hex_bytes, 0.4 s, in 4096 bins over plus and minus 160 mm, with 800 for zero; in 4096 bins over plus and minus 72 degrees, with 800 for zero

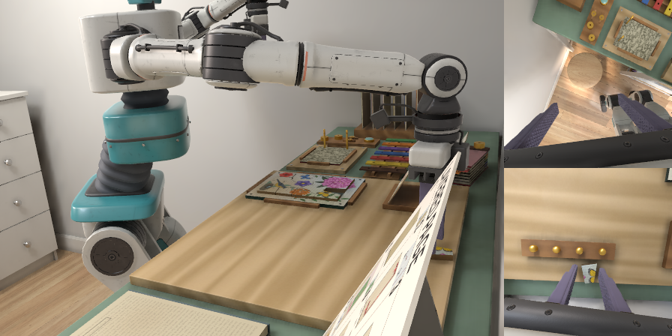R 264 353 692, 0 100 0, 54 0 84, 45. L 19 149 1540, 0 100 0, 9 0 -100, 128. Base. Camera 1203, -2 30 96, 100 7 0

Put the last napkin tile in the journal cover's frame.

7FC81186C800800800A5C800800800800800800000800800800
